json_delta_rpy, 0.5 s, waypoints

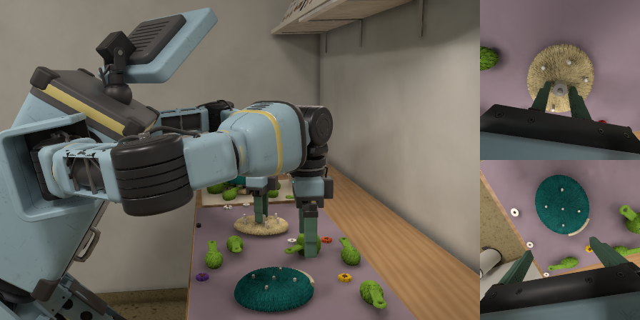R 528 -341 138, 0 -1 -100, 13 99 -1, 110. L 492 57 53, 0 0 -100, 44 90 0, 35. Base. Camera 353 -1102 440, 7 98 -19, 100 -8 -3

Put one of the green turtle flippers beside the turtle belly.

{"right": {"position": {"x": -0.1, "y": 0.0, "z": -0.2}}, "left": {"position": {"x": -21.2, "y": -25.8, "z": 34.0}, "rotation": {"roll": -0.1, "pitch": 0.0, "yaw": -9.5}}}
